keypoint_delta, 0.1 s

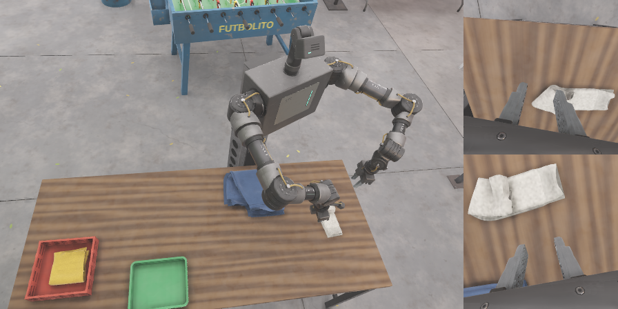R 514 1293 568, 22 97 5, 14 2 -99, 40. L 734 1279 754, -14 99 0, -4 0 -100, 39. Base. Camera 2239, 6 82 57, 100 -8 0

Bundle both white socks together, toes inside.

R536516490503499506506500498 L500500500 B500500500
